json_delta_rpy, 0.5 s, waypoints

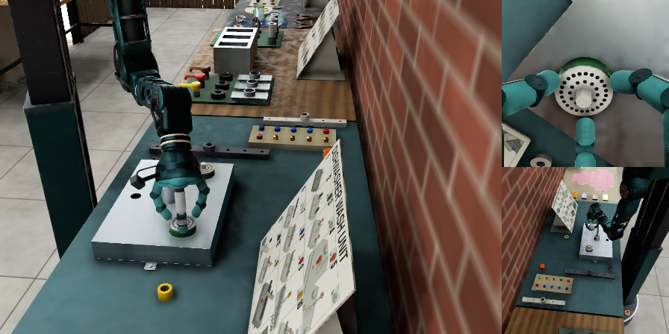R 129 -389 882, 0 0 -100, 12 99 0, 50, tips 0 -34 153, 29 17 153, -29 17 153. Base. Camera 26 -1292 1504, 24 84 -49, 96 -27 0

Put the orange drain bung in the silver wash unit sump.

{"arm": {"position": {"x": 7.6, "y": -1.3, "z": 22.2}, "rotation": {"roll": 0.0, "pitch": 0.0, "yaw": 1.0}, "grip": 0.35, "thumb": {"thumb_x": 0.0, "thumb_y": -0.5, "thumb_z": 0.0}, "index": {"index_x": 1.1, "index_y": 0.4, "index_z": 0.1}, "middle": {"middle_x": -0.9, "middle_y": 0.9, "middle_z": 0.1}}, "base": {"forward": 0.1, "left": 0.0, "turn_left": 0.0}}
